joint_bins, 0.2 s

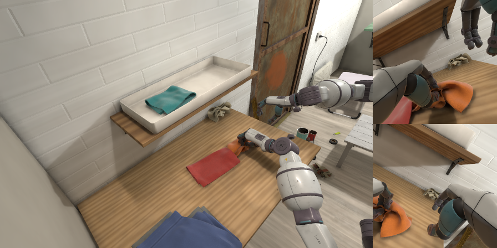R joints 57 62 -28 129 20 -81 72, 700 -360 128, 32 -3 -95, 86 -40 31, 44, tips 21 26 153, 30 90 155, 5 91 155. L joints 76 16 -64 103 -1 -57 62, 774 -207 48, 41 -34 -85, -83 25 -50, 0, tips 23 -51 150, 30 -72 153, 6 -71 152. Torso joints 374. Base. Camera 689 638 844, 36 -71 -61, -92 -37 -11

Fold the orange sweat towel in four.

128 128 128 128 128 128 128 95 128 128 128 128 128 128 128 128 128 127 128 128 127 126 130 129 0 128 128 128 127 129 128 127 129 128 128 128 128 128
